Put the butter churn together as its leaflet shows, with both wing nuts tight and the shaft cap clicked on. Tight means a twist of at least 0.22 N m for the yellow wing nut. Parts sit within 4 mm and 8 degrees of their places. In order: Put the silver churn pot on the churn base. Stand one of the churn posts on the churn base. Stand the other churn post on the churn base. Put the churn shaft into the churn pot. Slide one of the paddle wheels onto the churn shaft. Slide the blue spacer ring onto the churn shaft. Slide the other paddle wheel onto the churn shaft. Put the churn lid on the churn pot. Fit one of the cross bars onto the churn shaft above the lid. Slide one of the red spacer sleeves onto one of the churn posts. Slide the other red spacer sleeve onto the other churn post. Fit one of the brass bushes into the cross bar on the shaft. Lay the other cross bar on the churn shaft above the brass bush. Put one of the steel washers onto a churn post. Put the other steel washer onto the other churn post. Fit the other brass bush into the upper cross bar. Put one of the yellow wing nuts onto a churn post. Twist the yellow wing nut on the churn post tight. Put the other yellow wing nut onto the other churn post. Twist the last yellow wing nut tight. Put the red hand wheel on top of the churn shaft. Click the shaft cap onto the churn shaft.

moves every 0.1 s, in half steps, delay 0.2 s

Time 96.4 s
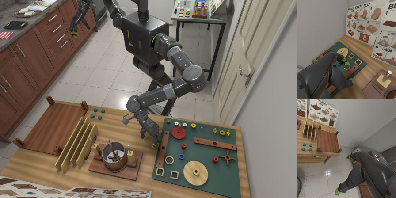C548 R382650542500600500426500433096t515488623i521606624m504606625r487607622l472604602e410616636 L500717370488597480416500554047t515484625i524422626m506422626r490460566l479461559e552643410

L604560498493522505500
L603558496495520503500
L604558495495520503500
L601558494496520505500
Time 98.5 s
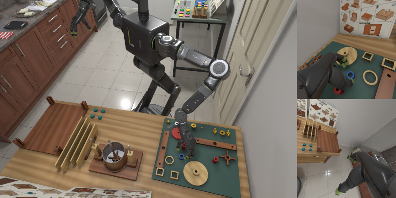C548 R382650543500600500426500433096t515488623i521606624m504606625r487607622l472604602e410616636 L539743368476594478433500574047t515484625i524422626m506422626r490460566l479461559e583648432

L497540500
L497536500
L497526500
L498514501
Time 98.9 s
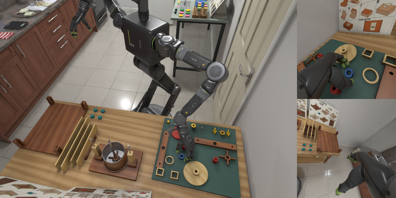C548 R382650542500600500426500433096t515488623i521606624m504606625r487607622l472604602e410616636 L539751368476595478433500574047t515484625i524422626m506422626r490460566l479461559e578649427

hold
L498502501
hold
hold
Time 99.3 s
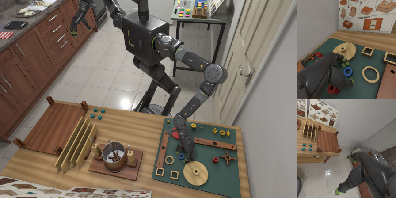C548 R382650543500600500426500433096t515488623i521606624m504606625r487607622l472604602e410616636 L539752368476594478433500574047t515484625i524422626m507422625r490460566l479461559e577649425

Lt500494500i500506500m500506500
Lt500489500i500512500m500511500
Lt500488500i500513500m499512500
Lt500489500i500512500m499512500
Lt500496500m499505500
Lt500498499i499502499m500501500
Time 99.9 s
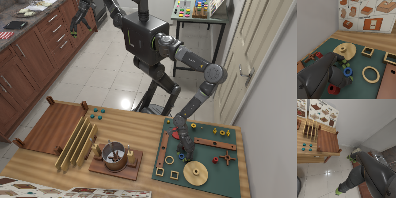C548 R382650543500600500426500433096t515488623i521606624m504606625r487607622l472604602e410616636 L539752368476594478433500574026t515474625i524434626m507432625r490460566l479461559e576649425

Lt500492497i499503498m500502498r500500499l500500499
Lt501487496i498505498m500504498r500500497l500500497
Lt501487496i499506498l501500497
Li499507498m500506499r500500497
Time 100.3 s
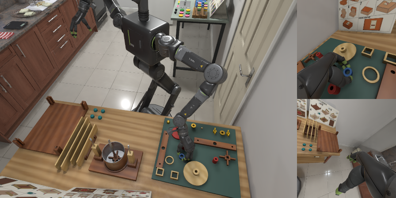C548 R382650543500600500426500433096t515488623i521606624m504606625r487607622l472604602e410616636 L539752368476594478433500574024t515474624i524436626m506433625r490460565l479461559e576649425

Lt501488497r500500497l501499497
hold
Lm499506498r500500497
L498498501r500499497l500500498
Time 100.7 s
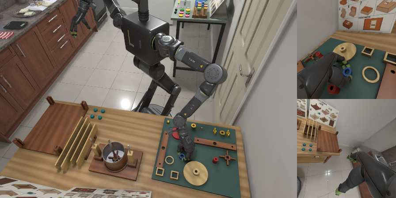C548 R382650543500600500426500433096t515488623i521606624m504606625r487607622l472604602e410616636 L539752368476595478433500574023t515473624i524436625m507433625r490460561l479461555e576649425

L498482501
L496462501
L484442499r499499498l500499498
L470430499500502500500
